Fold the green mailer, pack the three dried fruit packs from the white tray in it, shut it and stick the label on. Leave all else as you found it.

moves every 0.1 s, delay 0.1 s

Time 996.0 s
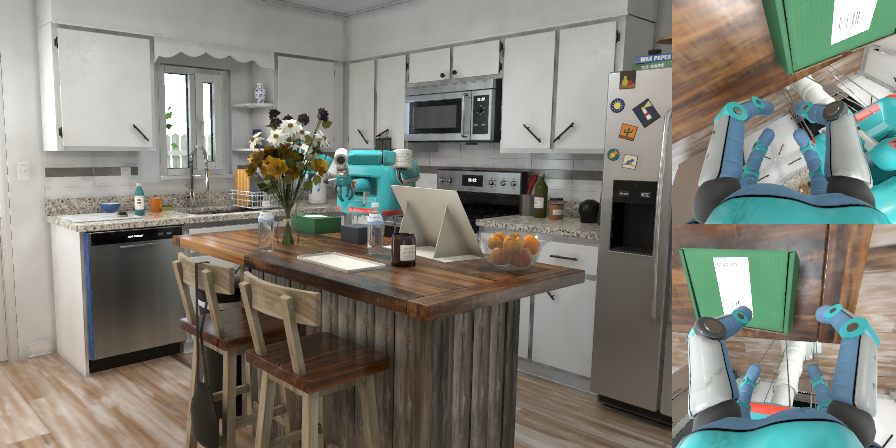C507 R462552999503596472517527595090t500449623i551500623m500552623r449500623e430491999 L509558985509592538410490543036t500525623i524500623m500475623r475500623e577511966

hold
hold
hold
hold
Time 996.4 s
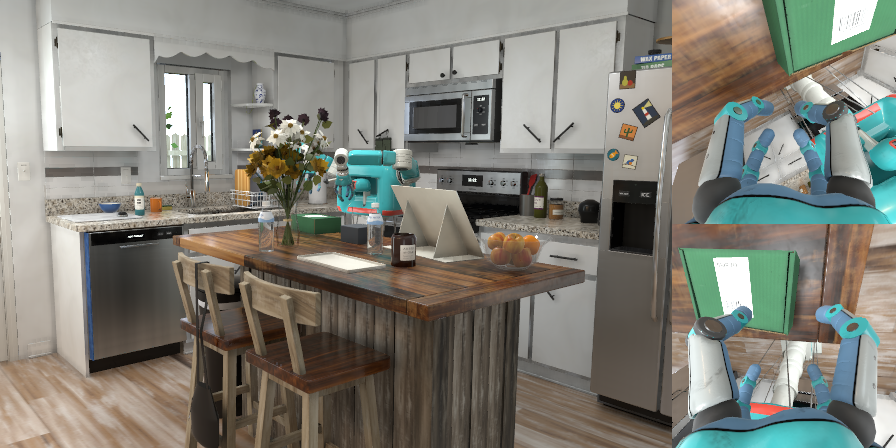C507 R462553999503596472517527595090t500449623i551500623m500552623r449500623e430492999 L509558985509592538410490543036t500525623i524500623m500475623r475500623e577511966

hold
hold
hold
hold
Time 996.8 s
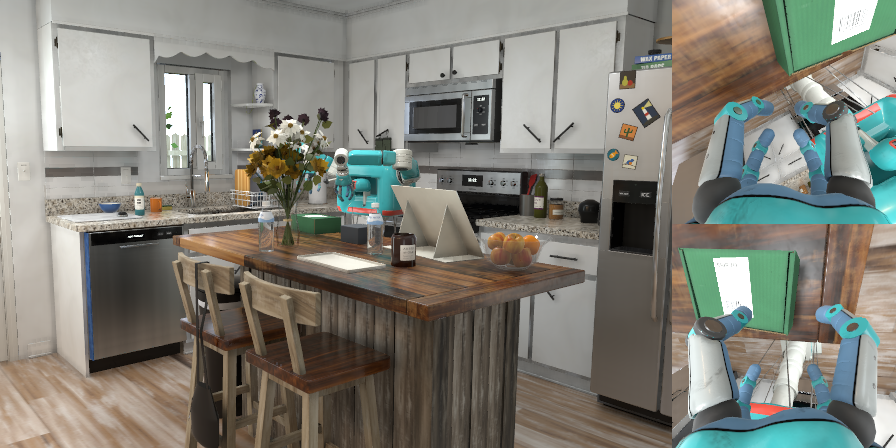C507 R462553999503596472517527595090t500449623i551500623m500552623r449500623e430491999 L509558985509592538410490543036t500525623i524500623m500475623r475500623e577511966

hold
hold
hold
hold
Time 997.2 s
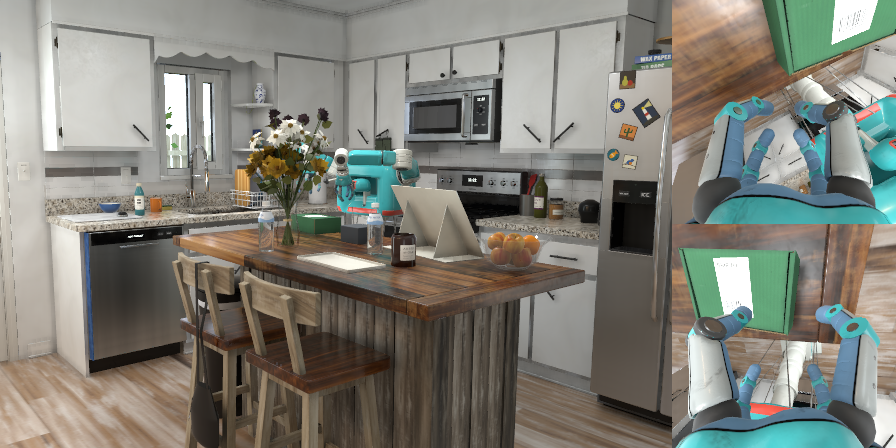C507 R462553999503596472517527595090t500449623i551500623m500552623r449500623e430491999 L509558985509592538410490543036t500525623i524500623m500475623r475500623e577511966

done
